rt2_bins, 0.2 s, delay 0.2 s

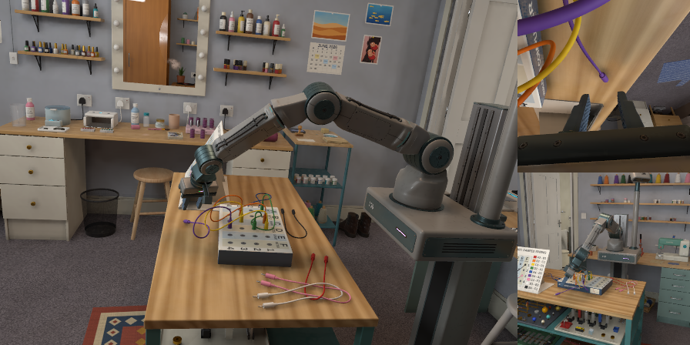R 741 -156 884, 17 -51 -84, 95 31 1, 38. Base. Camera 774 1092 1393, -18 -94 -29, -98 16 9

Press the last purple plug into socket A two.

0 129 128 128 128 127 129 167 128 128 128
